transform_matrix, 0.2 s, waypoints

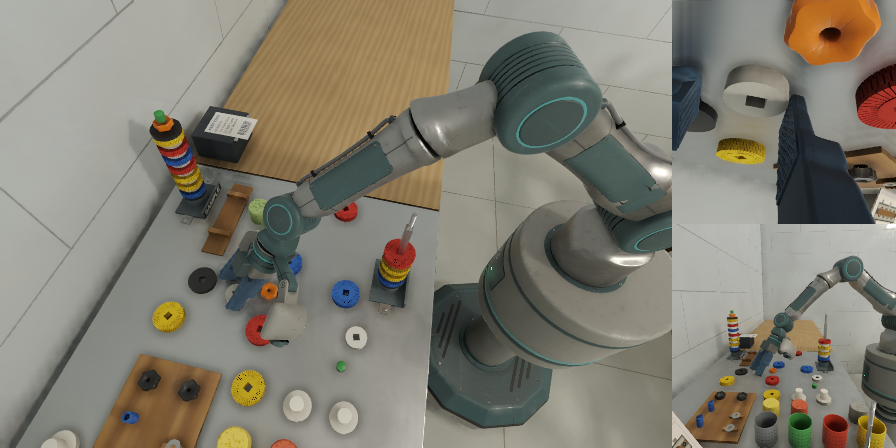R 658 426 20, 31 49 -81, -75 65 10, 56. Camera 384 591 714, 21 -51 -83, -90 -44 4
matrix: -0.581 -0.751 0.314 0.658 -0.579 0.653 0.488 0.426 -0.572 0.102 -0.814 0.020; gripper: 0.056

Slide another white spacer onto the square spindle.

matrix: -0.582 -0.751 0.314 0.659 -0.580 0.653 0.487 0.426 -0.570 0.101 -0.815 0.020; gripper: 0.026
